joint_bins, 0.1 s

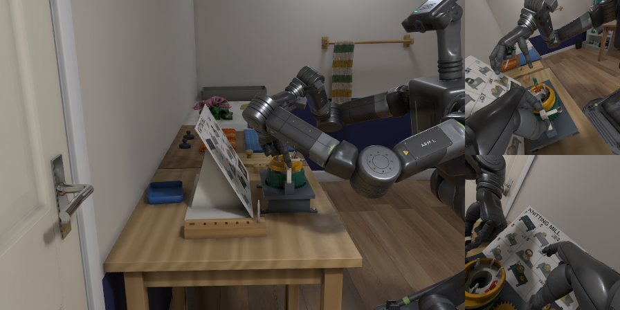R joints 77 30 -47 111 -136 79 -139, 575 -57 207, 28 21 -94, 88 34 34, 96, tips 15 -12 123, 24 105 124, 6 106 125, -10 40 66, -22 39 60. L joints 79 25 -42 68 103 -104 -35, 522 117 150, -38 -10 -92, -8 99 -8, 0, tips 15 -37 124, 16 -59 125, 7 -45 63, -10 -43 56, -22 -42 51. Torso joints 189. Base. Camera 613 1304 498, 5 -96 -26, -100 -5 -2

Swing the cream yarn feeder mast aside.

128 128 128 128 128 128 128 255 128 128 128 128 128 128 128 128 128 128 128 128 128 128 128 127 128 128 128 128 128 127 0 128 128 128 128 128 128 128 128 128 128 128 128 128 128 128 128 128 128 128
